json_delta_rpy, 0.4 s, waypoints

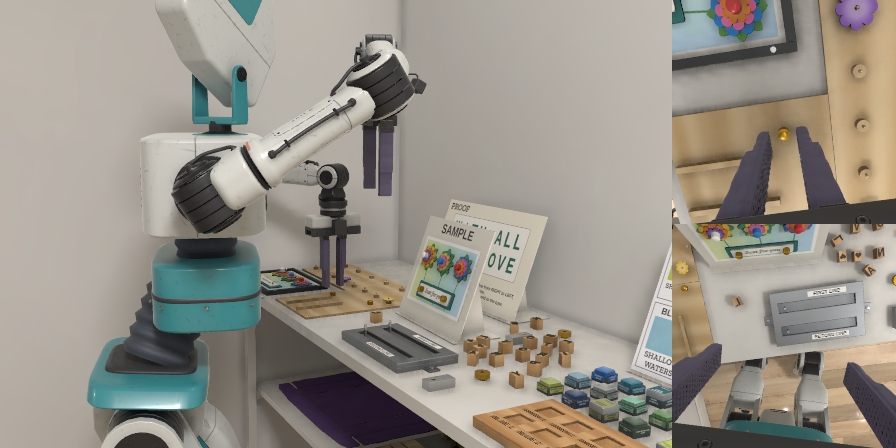R 371 31 304, 0 0 -100, 0 -100 0, 128. L 339 371 36, 0 0 -100, 96 28 0, 27. Base. Camera 59 -1370 448, 16 98 -15, 99 -16 0

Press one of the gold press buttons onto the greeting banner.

{"left": {"position": {"x": -0.1, "y": 0.2, "z": -2.4}, "rotation": {"roll": -0.1, "pitch": -0.1, "yaw": -0.2}}, "base": {"forward": -0.1, "left": 0.0, "turn_left": 0.0}}
